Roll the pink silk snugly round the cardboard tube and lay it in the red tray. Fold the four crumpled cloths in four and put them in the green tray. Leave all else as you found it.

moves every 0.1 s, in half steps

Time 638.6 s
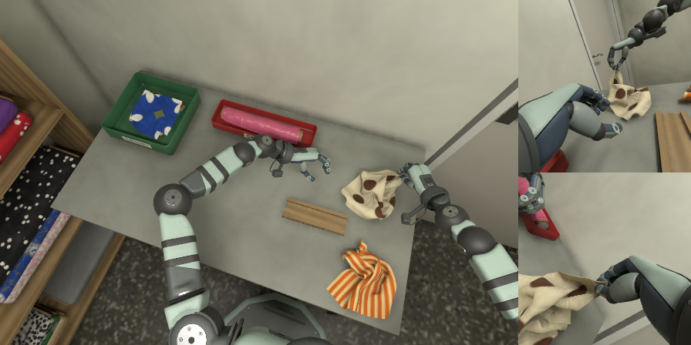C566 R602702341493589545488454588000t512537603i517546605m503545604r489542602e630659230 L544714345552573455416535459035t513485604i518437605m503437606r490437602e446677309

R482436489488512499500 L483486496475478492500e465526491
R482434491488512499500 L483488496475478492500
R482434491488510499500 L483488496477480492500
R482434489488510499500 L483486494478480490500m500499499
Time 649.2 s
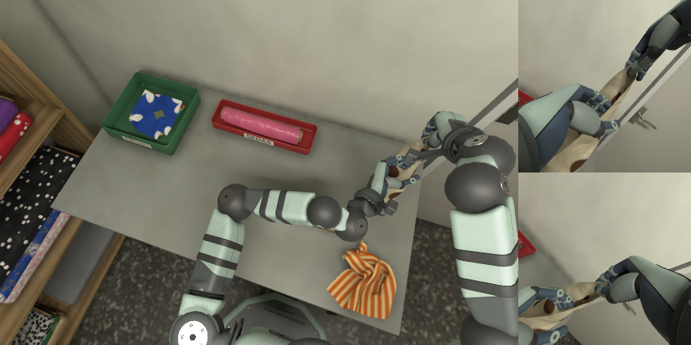C566 R587640332505598517525482595000t512537603i517546605m503545604r489542602e583623240 L587660324598509518518500402025t513479605i518442606m503442605r490441602e485677310

hold
hold
hold
hold
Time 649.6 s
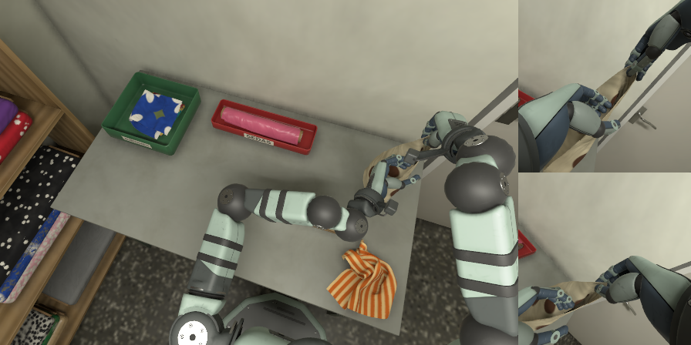C566 R587640332505598517525482595000t512537603i517546605m503545604r489542602e583623240 L587660324598509518518500402025t513479605i518442606m503442605r490441602e485677310

L497498497
hold
L497498497
hold
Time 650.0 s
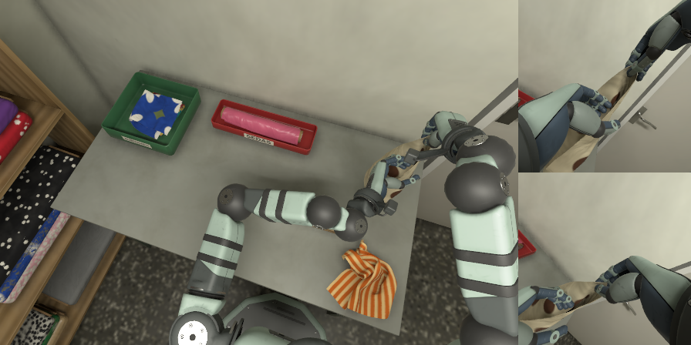C566 R587640332505598517525482595000t512537603i517546605m503545604r489542602e583623240 L586660324598509518518500402025t513479605i518442606m503442605r490441602e485677310

hold
hold
hold
hold
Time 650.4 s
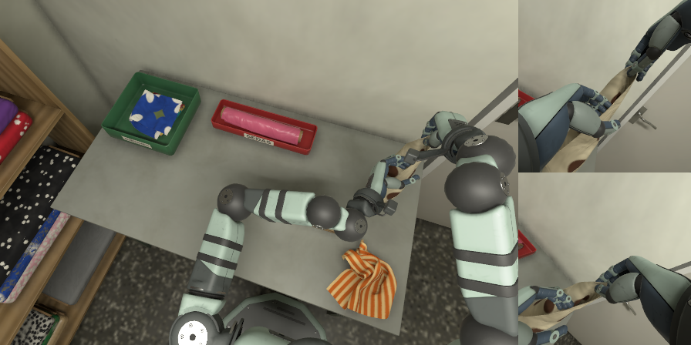C566 R587640332505598517525482595000t512537603i517546605m503545604r489542602e583623240 L586660324598509518518500402025t513479605i518442606m503442605r490441602e485677310

hold
hold
hold
hold
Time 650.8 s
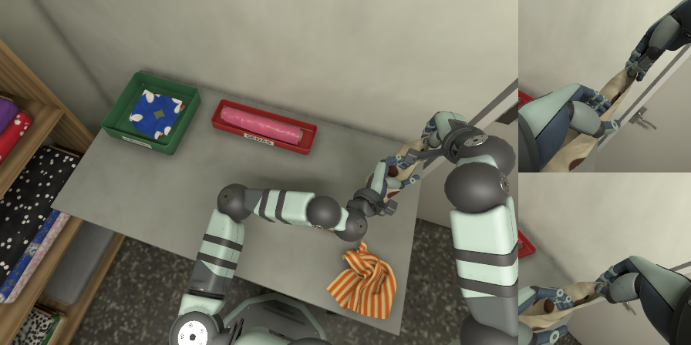C566 R587640332505598517525482595000t512537603i517546605m503545604r489542602e583623240 L586660324598509518518500402025t513479605i518442606m503442605r490441602e485677310

hold
hold
hold
hold
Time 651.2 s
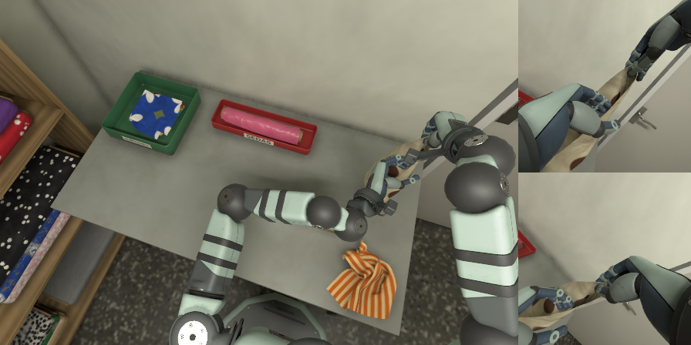C566 R587640332505598517525482595000t512537603i517546605m503545604r489542602e583623240 L586660324598509518518500402025t513479605i518442606m503442605r490441602e485677310

hold
hold
hold
hold
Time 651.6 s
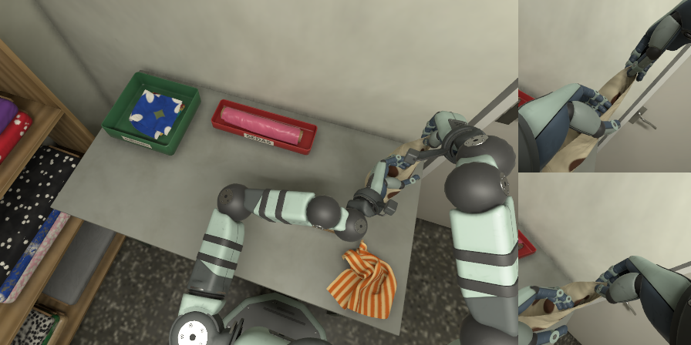C566 R587640332505598517525482595000t512537603i517546605m503545604r489542602e583623240 L586660324598509518518500402025t513479605i518442606m503442605r490441602e485677310

hold
hold
hold
hold
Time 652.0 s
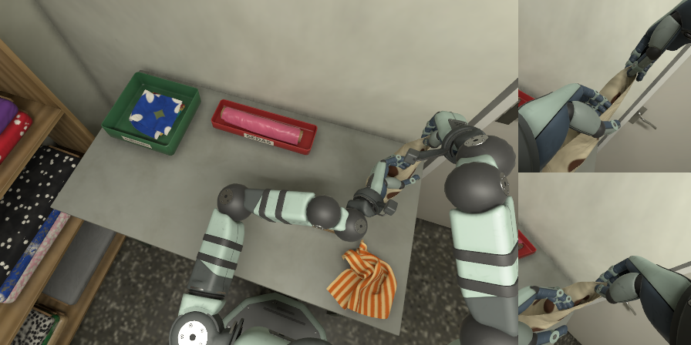C566 R587640332505598517525482595000t512537603i517546605m503545604r489542602e583623240 L586660324598509518518500402025t513479605i518442606m503442605r490441602e485677310

hold
hold
hold
hold
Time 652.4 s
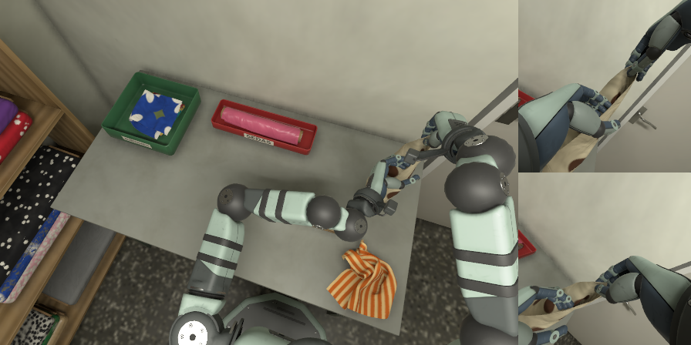C566 R587640332505598517525482595000t512537603i517546605m503545604r489542602e583623240 L586660324598509518518500402025t513479605i518442606m503442605r490441602e485677310

hold
hold
hold
hold
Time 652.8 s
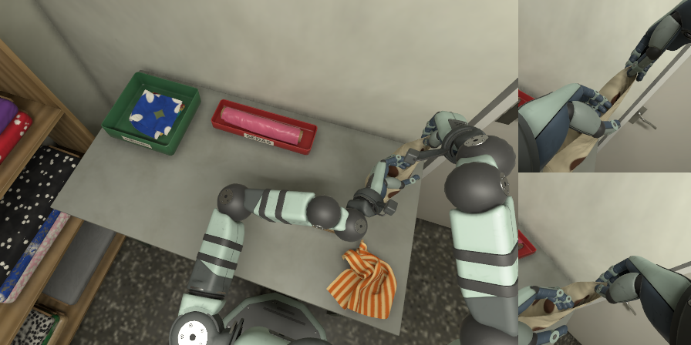C566 R587640332505598517525482595000t512537603i517546605m503545604r489542602e583623240 L586660324598509518518500402025t513479605i518442606m503442605r490441602e485677310

hold
hold
hold
hold
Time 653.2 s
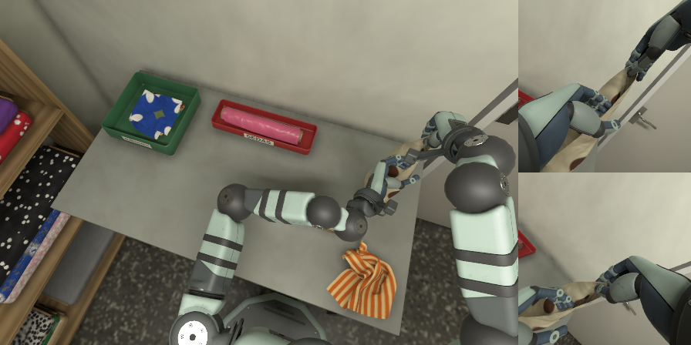C566 R587640332505598517525482595000t512537603i517546605m503545604r489542602e583623240 L586660324598509518518500402025t513479605i518442606m503442605r490441602e485677310

hold
hold
hold
hold
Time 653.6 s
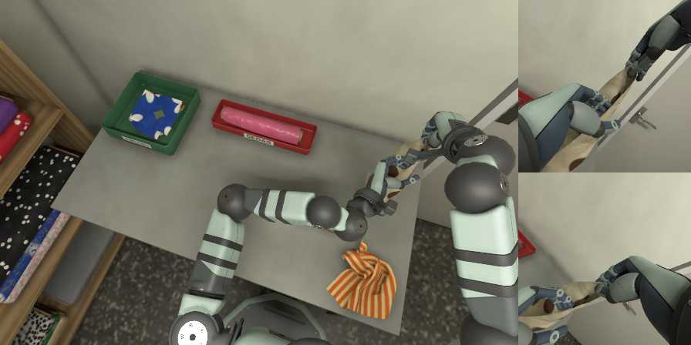C566 R587640332505598517525482595000t512537603i517546605m503545604r489542602e583623240 L586660324598509518518500402025t513479605i518442606m503442605r490441602e485677310

hold
hold
hold
hold
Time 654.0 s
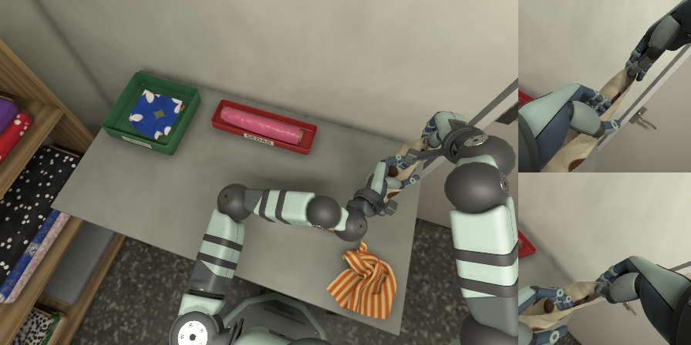C566 R587640332505598517525482595000t512537603i517546605m503545604r489542602e583623240 L586660324598509518518500402025t513479605i518442606m503442605r490441602e485677310

hold
hold
hold
hold
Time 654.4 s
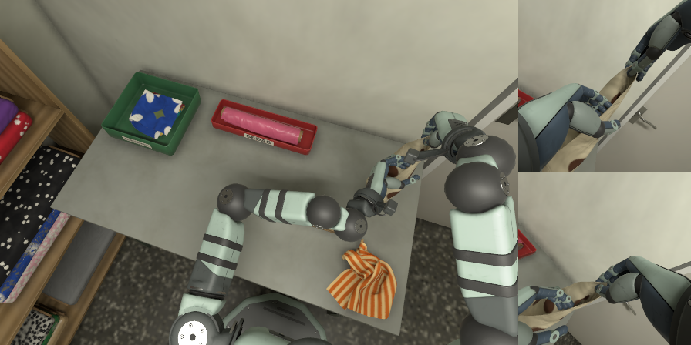C566 R587640332505598517525482595000t512537603i517546605m503545604r489542602e583623240 L586660324598509518518500402025t513479605i518442606m503442605r490441602e485677310

R499498498500504502500 L498500500
R499498498499508506500 L500500502
R497498497496514507500 L503498505
R497498497494518509500e460506521 L505496505
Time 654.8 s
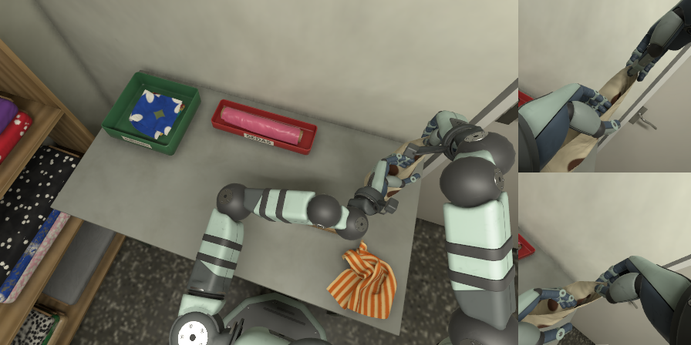C566 R587640332502599515531485594000t512537603i517546605m503545604r489542602e579624242 L587661325598509518518500402025t513479605i518442606m503442605r490441602e485677310

R499498498496518509500 L503498505
R499496496498518510500e465510522 L501498504
R499498496498520510500e466512520 L502498500
R499498496498520510500 L500498500
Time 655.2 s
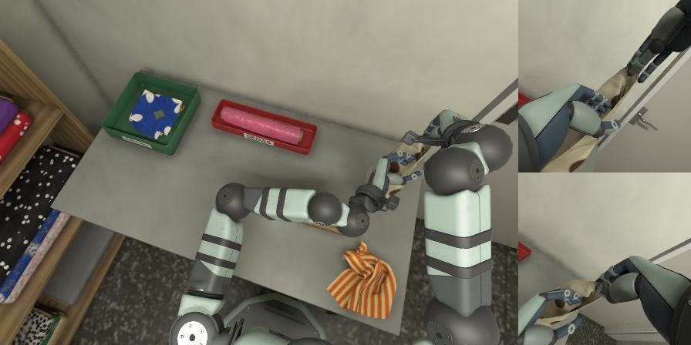C566 R586640332496599512546491589000t512537603i517546605m503545604r489542602e572625245 L588660326598509518518500402025t513479605i518442606m503442605r490441602e484676310

R499498496498520510500e476508512 L500498498
R499498496499520510500
R500498494500520508500
R500500494500520508500 L500500498
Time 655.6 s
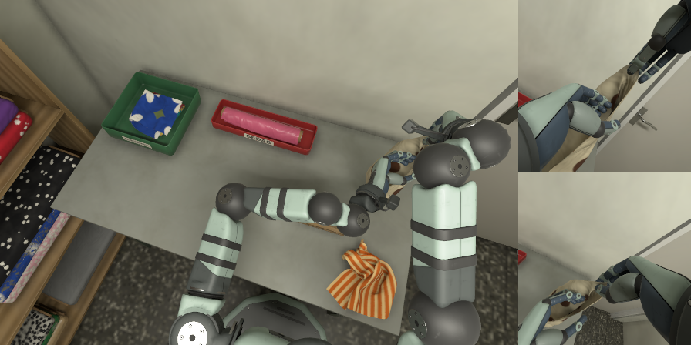C566 R586639332490599512561496579000t512537603i517546605m503545604r489542602e567626248 L588660326598509518518500402025t513479605i518442606m503442605r490441602e484676310

R499500496498520510500
R501500496498520510500
R499500496499520510500 L500498498
R500498494499520510500
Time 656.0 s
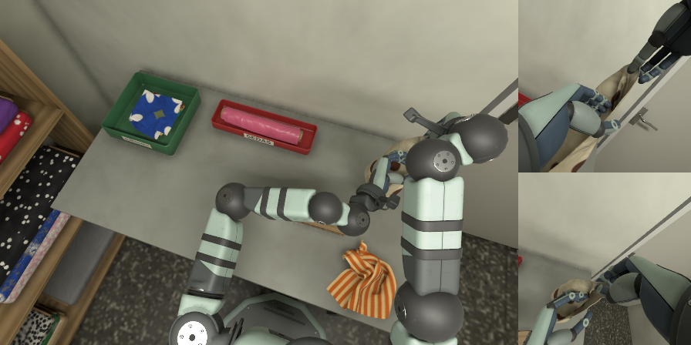C566 R586639332484598513572502569000t512537603i517546605m503545604r489542602e564629251 L588661327598509518518500402025t513479605i518442606m503442605r490441602e484676310

R501498494500518508500
R501500494502518509500
R500500494504520509500
R500500494503520511500 L500498498
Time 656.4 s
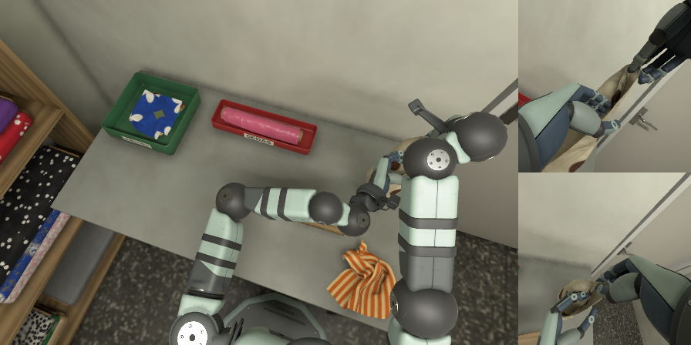C566 R586639331480596517581507558000t512537603i517546605m503545604r489542602e563630252 L588660327598509518518500402025t513479605i518442606m503442605r490441602e484676310

R501500494501520511500
R501500494502520509500e498500500
R500500494502520509500
R500498492504518509500e500494494
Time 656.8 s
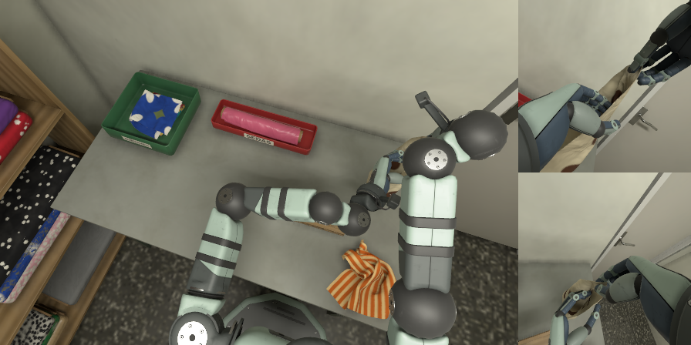C566 R586639331475594522589513545000t512537603i517546605m503545604r489542602e562630252 L588660327598509518518500402025t513479605i518442606m503442605r490441602e485676310

R500500494504518509500e500494494
R500498494502516507500 L501498496
R500500494501512504500
R499500496501508504500e500498498
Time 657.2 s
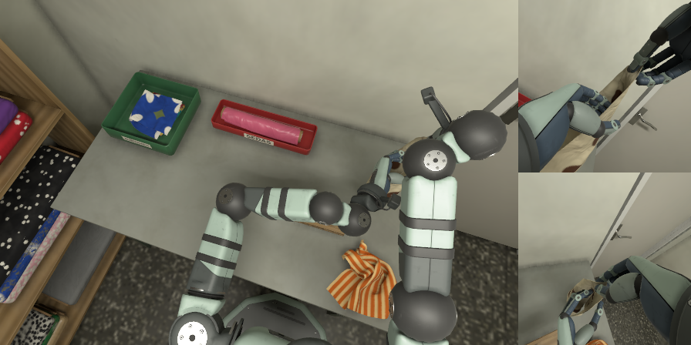C566 R586639331473593526592517535000t512537603i517546605m503545604r489542602e561629251 L589660327598509518518500402025t513479605i518442606m503442605r490441602e485676310

hold
hold
hold
hold
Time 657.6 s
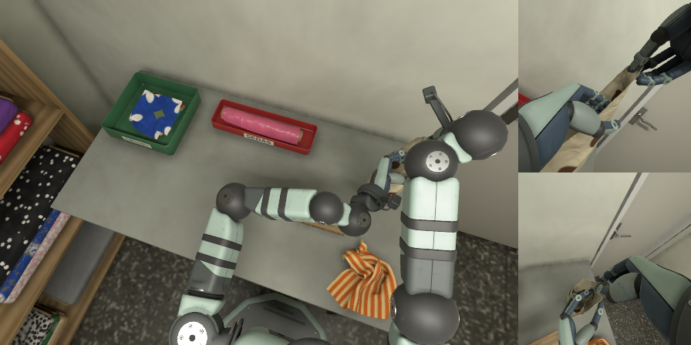C566 R586639331473593527592517534000t512537603i517546605m503545604r489542602e561628250 L589660326598509518518500402025t513479605i518442606m503442605r490441602e485676310

hold
hold
hold
hold
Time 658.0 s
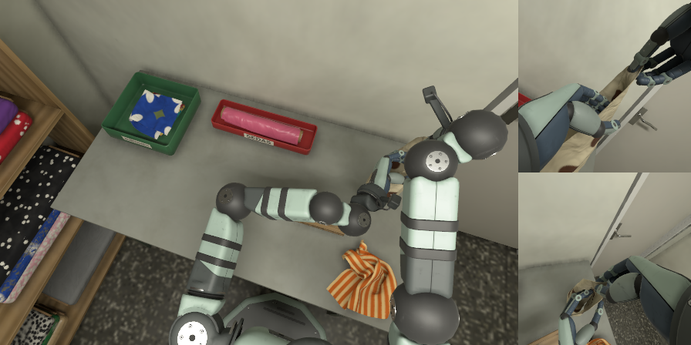C566 R586639331473593526592517534000t512537603i517546605m503545604r489542602e561628250 L589660327598509518518500402025t513479605i518442606m503442605r490441602e485676310

hold
hold
hold
hold
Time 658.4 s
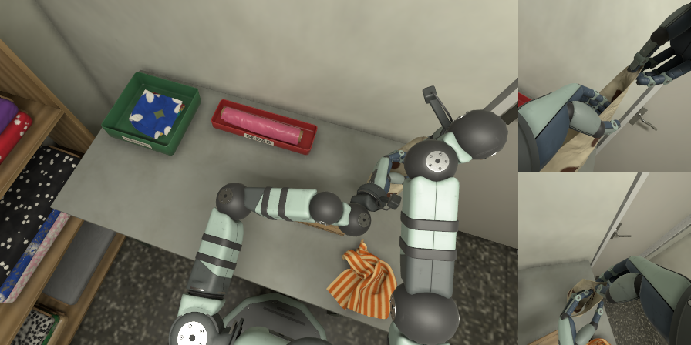C566 R586639331473593526592517534000t512537603i517546605m503545604r489542602e561628250 L589660327598509518518500402025t513479605i518442606m503442605r490441602e485676310

hold
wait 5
L497506495
L496516493
L494526490
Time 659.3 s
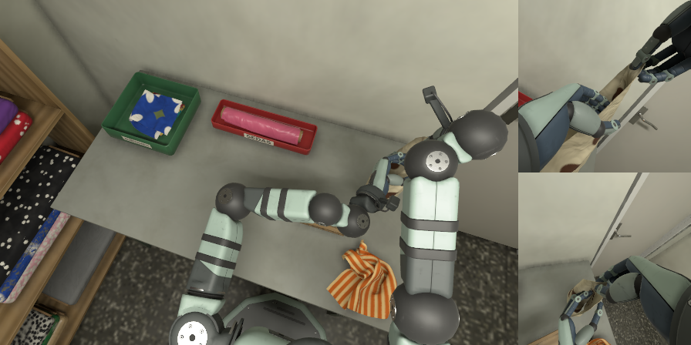C566 R586639331473593526592517534000t512537603i517546605m503545604r489542602e561628250 L588662326598509518518500402025t513479605i518442606m503442605r490441602e484677310

L493532488
L493534486
L493534486
L495536488
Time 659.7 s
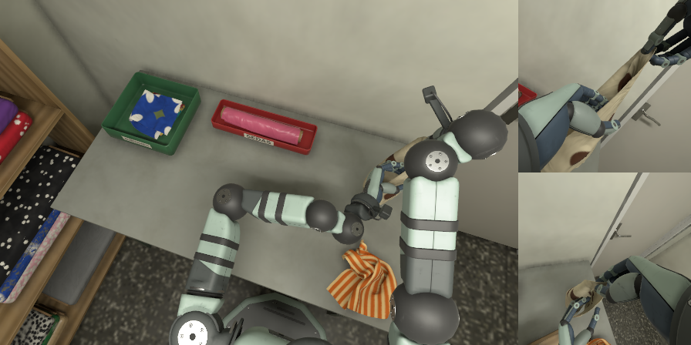C566 R586639331473593526592517534000t512537603i517546605m503545604r489542602e561628250 L587669324598509518518500402025t513479605i518442606m503442605r490441602e482680311

L494536492
L494536492e485506502
L493536494e484504504
L493536494502500500500
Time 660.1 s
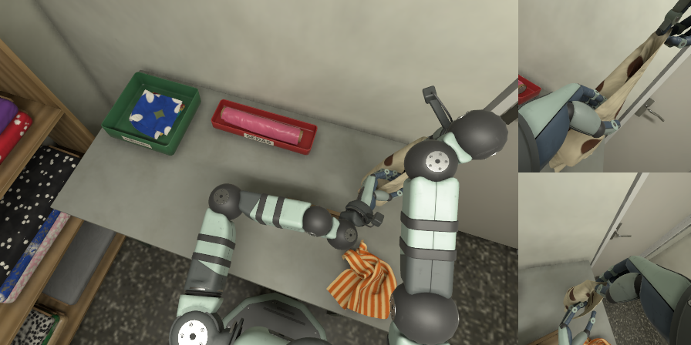C566 R586639331473593526592517534000t512537603i517546605m503545604r489542602e561629250 L586679323598509518518500402025t513479605i518442606m503442605r490441602e479681312

L493536494
L493536494
L493536496
L493536496
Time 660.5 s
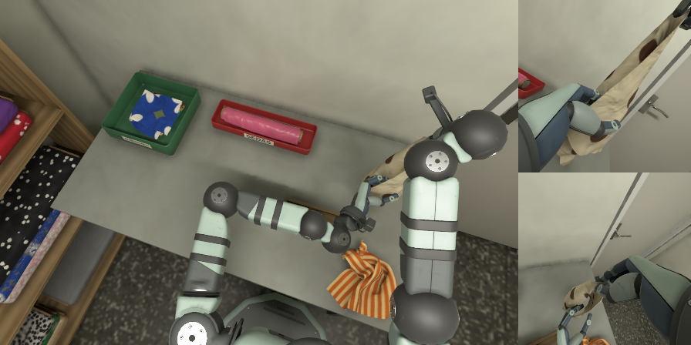C566 R586639331473593526592517534000t512537603i517546605m503545604r489542602e561628250 L584687322598509518518501402025t513479605i518442606m503442605r490441602e476678312

L492534498
L494532499
L494530499
L495522497
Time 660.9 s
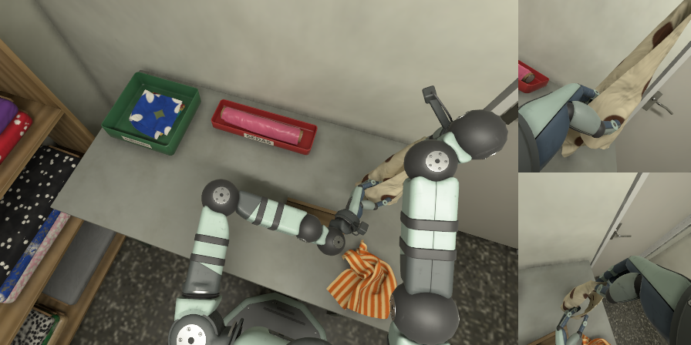C566 R586639331473593526592517534000t512537603i517546605m503545604r489542602e561628250 L583695322598509518518501402025t513479605i518442606m503442605r490441602e477673311

L496512499
L498506500
hold
hold
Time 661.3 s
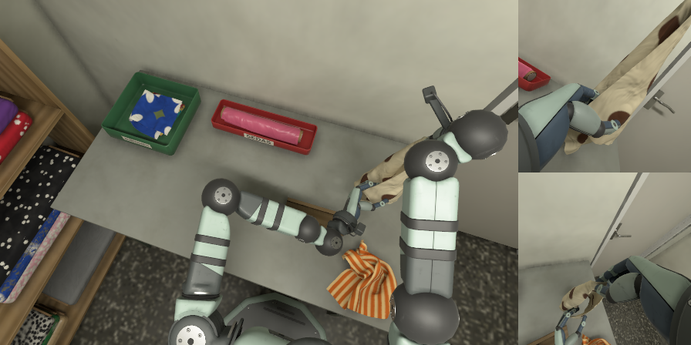C566 R586639331473593526592517534000t512537603i517546605m503545604r489542602e561628250 L582697322598509518518500402025t513479605i518442606m503442605r490441602e477671311

hold
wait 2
L501500496
L503500497
hold
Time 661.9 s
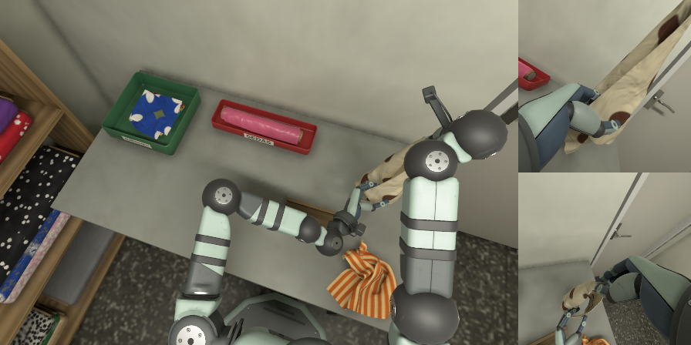C566 R586639331473593526592517534000t512537603i517546605m503545604r489542602e561628250 L583697322598509518518500402025t513479605i518442606m503442605r490441602e477671311

hold
hold
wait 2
L496500499500504500500
L494504500500508500500
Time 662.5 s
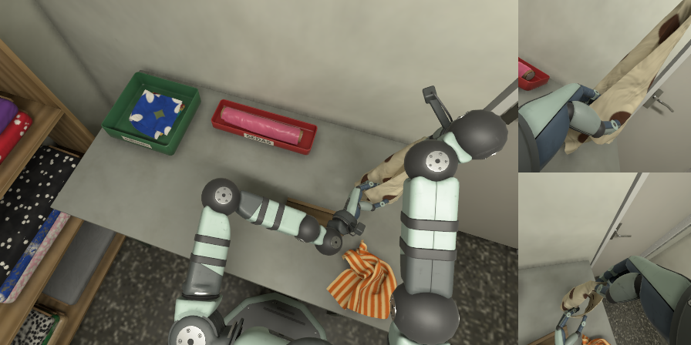C566 R586639331473593526592517534000t512537603i517546605m503545604r489542602e561628250 L582697322598509516516500401025t513479605i518442606m503442605r490441602e477670311

L491508502500512500500
L489510503500516500500
L486512505500518500500
L486512507500518500500
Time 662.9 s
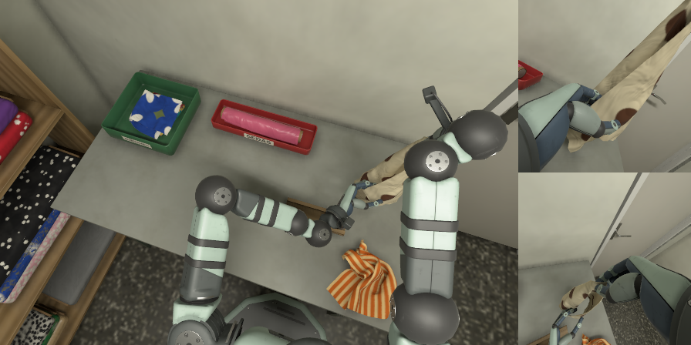C566 R586639331473593527592517534000t512537603i517546605m503545604r489542602e561628250 L580700323600509504504500400025t513479605i518442606m503442605r490442602e475661308

L488512507500518500500
L488510507500516500500
L486510505500514500500
L489508503500514500500
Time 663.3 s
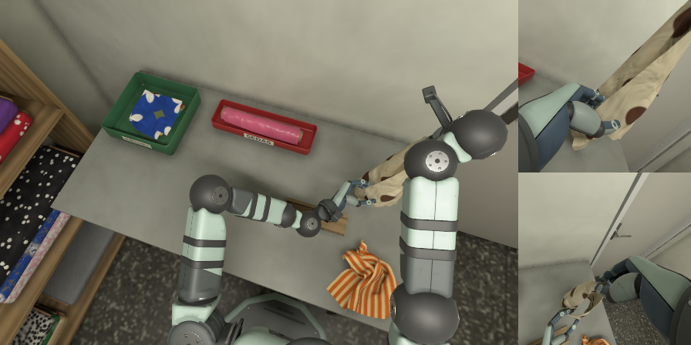C566 R586639331473593526592517534000t512537603i517546605m503545604r489542602e561628250 L577702325599509491491500400025t513479605i518442606m503442605r490442602e473660308

L493506502500512500500
R501500496 L496504501500508500500
hold
L499500498
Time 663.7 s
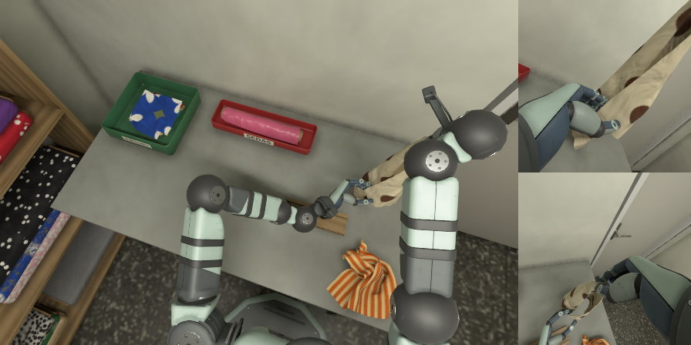C566 R586639331473593526592517534000t512537603i517546605m503545604r489542602e561628250 L576703325599509486486500401025t513479605i518442606m503442605r490442602e471660309

hold
hold
hold
hold
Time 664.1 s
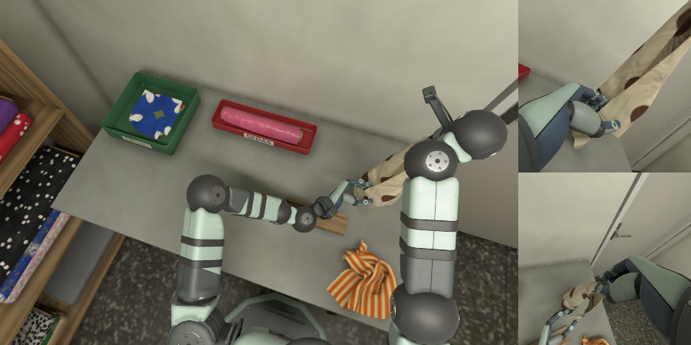C566 R586639331473593526592517534000t512537603i517546605m503545604r489542602e561628250 L576703325599509487487500401025t513479605i518442606m503442605r490442602e471660309

hold
hold
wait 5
Lt500499500i500503500m500501500r500501500
Li500502500r500504500
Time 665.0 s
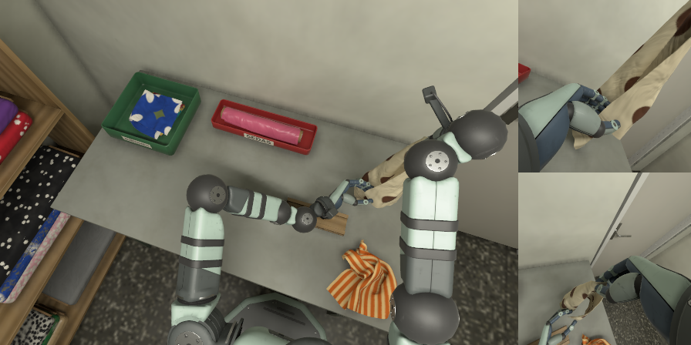C566 R586639331473593526592517534000t512537603i517546605m503545604r489542602e561628250 L576703325599509487487500401024t513479605i518442606m503442605r490442602e471660309

Lt500495499i500504499r500506500
Lt500499500i500502500r500500501
Li500501500r500501500
Lt500494499i500504499m500502500r500503500
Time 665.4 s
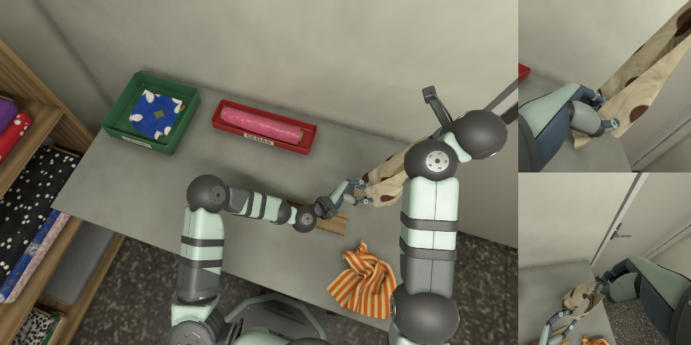C566 R586639331473593526592517534000t512537603i517546605m503545604r489542602e561628250 L576703325599509487487500401020t513477604i518446605m503443605r490445602e471660309

Lt500500501i500502500m500501500r500502500
Lt500497500i500502500m500504500r500502500
Lm500504500
Lt500497499i500501500m500500501r500502500
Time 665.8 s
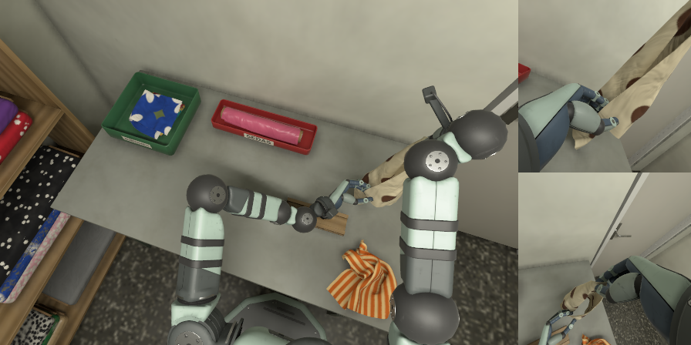C566 R586639331473593526592517534000t512537603i517546605m503545604r489542602e561628250 L576703325599509487487500401014t513474604i518448605m503447605r490448602e471660309

Lt501492498i500504499m500500499r500504500
Lt500498500i500502500m500502500r500503500
Lt500499501i500502500m500505500
hold
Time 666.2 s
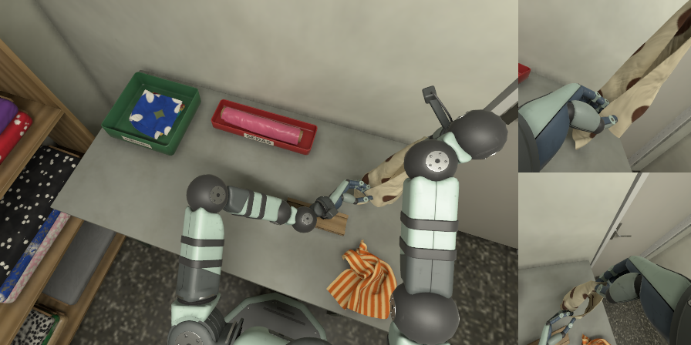C566 R586639331473593526592517534000t512537603i517546605m503545604r489542602e561628250 L576703325599509487487500401008t513470604i518451605m503449605r490451602e471660309

Lt500498500i500502500m500500499r500502500
Lt501491497i500506498m500502499r500505500
Lt501485494i499509497m500503498
Lt501486494i499508497m500504499
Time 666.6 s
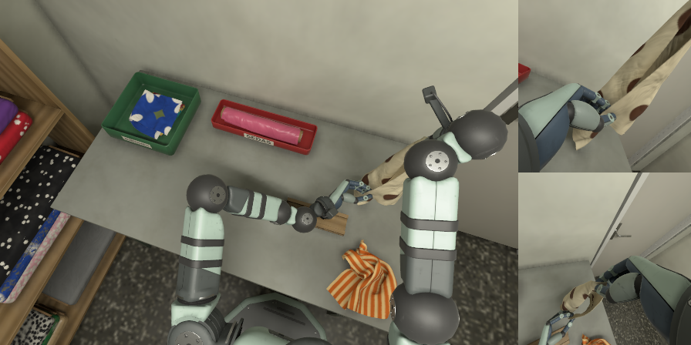C566 R586639331473593526592517534000t512537603i517546605m503545604r489542602e561628250 L576703325599509487487500401000t513466603i517454604m503452604r490455602e471660309

hold
hold
hold
Li500508497
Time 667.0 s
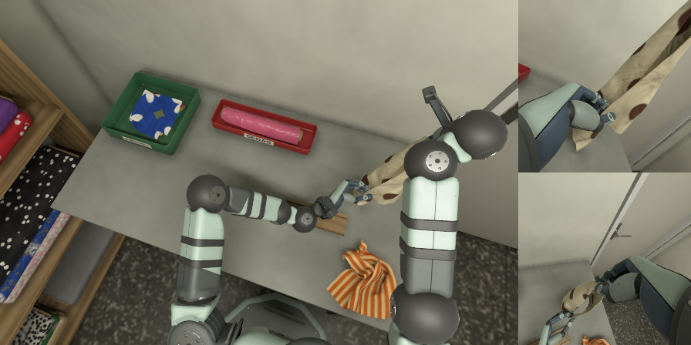C566 R586639331473593526592517534000t512537603i517546605m503545604r489542602e561628250 L576703325599509487487500401000t513465603i517453605m503452604r490456602e471660309

Lm500502499
hold
Lt501488495
hold
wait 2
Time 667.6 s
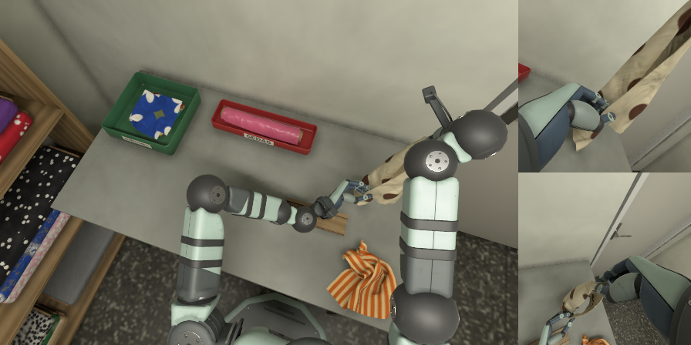C566 R586639331473593526592517534000t512537603i517546605m503545604r489542602e561628250 L576703325599509487487500401000t513465603i517453605m503452604r490456602e471660309

R500502492502506500500 L491492496501502504500
R501504488504514499500 L479482493503504511500
R498506483507522498500 L468472488504508516500
R499508479509526498500 L460466486503510519500
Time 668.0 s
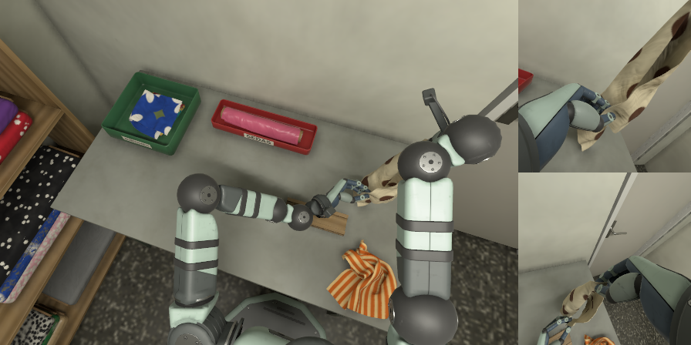C566 R586640329476592532595516525000t512537603i517546605m503545604r489542602e560627248 L572700324597516484483501401000t513465603i517453605m503452604r490456602e465654306

R501510480511526499500 L457464489505508522500
R503512480509524496500e497484479 L460462496506506524500
R503514480507522496500e501480471 L461460500508506525500
R501514480507520498500e503482474 L462458503509504523500
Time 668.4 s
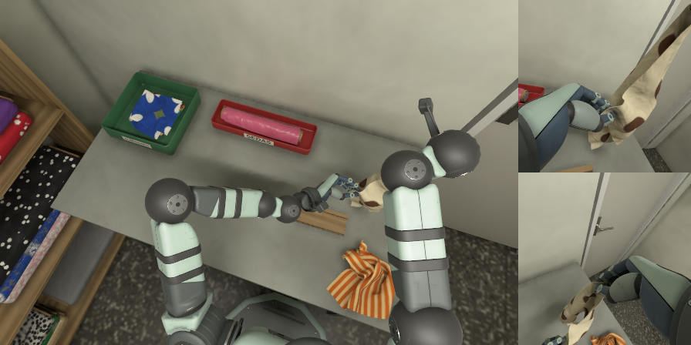C566 R587643326485590542599512508000t512537603i517546605m503545604r489542602e559623243 L562693323592534480478502403000t513465603i517453605m503452604r490456602e455641297

R501514482507518498500e502484476 L462458505509504523500
R500514484507518496500e500490477 L463458507509504523500
R500514484509518496500e500492484 L463458507509504523500
R501514482509518498500e500494485 L463458507509504523500
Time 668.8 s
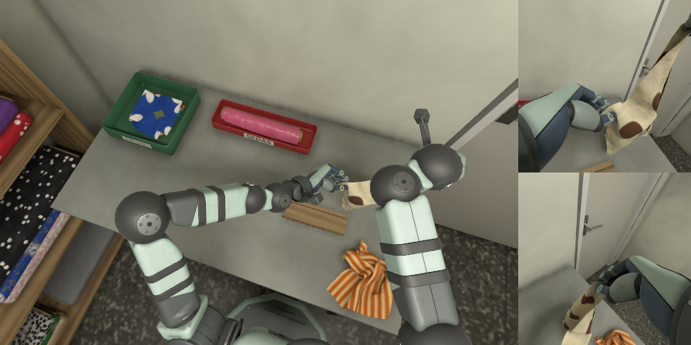C566 R587646323494587549599510495000t512537603i517546605m503545604r489542602e559620237 L553684325584550480475504403000t513465603i517453605m503452604r490456602e448632287

R501514482507518498500e495494486 L466458506509504523500
R502514484507518498500e494496492 L466456506509504523500
R500516484505516497500 L465456508511504523500
R500518484501514494500 L469456509512502526500
